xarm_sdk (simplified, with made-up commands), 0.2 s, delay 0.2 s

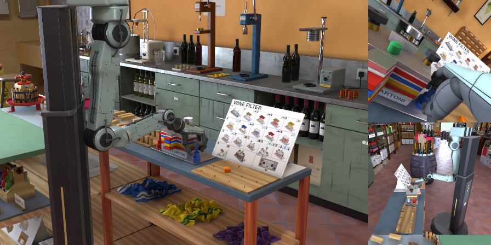R 409 287 54, 19 13 -97, 82 52 23, 37, tips 19 28 148, 31 85 150, 8 84 150, -13 48 79. Base. Camera 353 -1784 763, 0 96 -27, 100 0 -1
arm.set_servo_cartesian([409.4, 286.7, 54.1, 166.5, -0.3, 122.5])
arm.set_gripper_position(276)
arm.move_thumb(19.4, 27.9, 148.2)
arm.move_index(31.0, 84.6, 149.6)
arm.move_middle(8.3, 84.2, 150.3)
arm.move_ring(-13.4, 48.5, 79.1)
base.move(0.0, 0.0, 0.0)

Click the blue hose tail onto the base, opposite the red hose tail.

arm.set_servo_cartesian([412.6, 288.3, 48.6, 178.1, -0.7, 122.4])
arm.set_gripper_position(277)
arm.move_thumb(19.5, 27.8, 148.2)
arm.move_index(31.0, 84.7, 149.6)
arm.move_middle(8.2, 84.3, 150.3)
arm.move_ring(-13.4, 48.4, 79.4)
